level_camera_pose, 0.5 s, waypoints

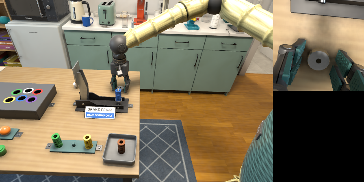R -67 527 728, 0 100 0, -98 0 22, 54. Camera 1402, 2 60 80, 100 -3 0
R483632432500600500402500522054

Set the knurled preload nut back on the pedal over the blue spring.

R483632432500600500403500522014
